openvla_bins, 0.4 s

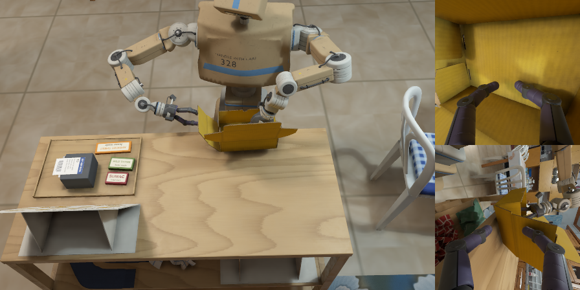R -84 -110 1641, 96 24 13, 23 -43 -87, 54, tips 0 -36 146, 0 34 146. L 136 -32 1621, -38 59 71, 91 13 39, 27, tips 0 21 145, 0 -23 146. Base. Camera 2163, -4 -59 -81

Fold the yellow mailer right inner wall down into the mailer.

176 125 96 107 49 137 115 128 128 128 128 128 128 128 128 128 128 128 128 76 128 130 129 128 128 128 128 128 128
